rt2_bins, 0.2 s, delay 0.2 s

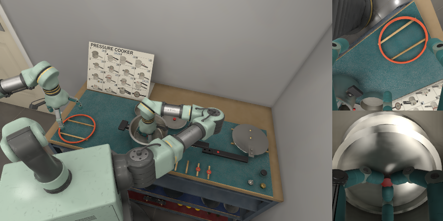R 341 -308 57, -1 1 -100, -48 88 1, 11, tips 0 -15 131, 11 7 132, -11 7 132. L 440 55 227, 0 0 -100, 57 82 0, 130, tips 0 73 147, 63 -36 147, -63 -37 147. Base. Camera -232 -177 976, 60 -23 -76, -28 -96 7

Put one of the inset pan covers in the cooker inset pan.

0 128 128 128 128 128 128 207 128 123 128 133 131 128 123 131 128 128 128 128 128 128 128 21 128 128 128 128 128 128 128 128 128 128 128 128
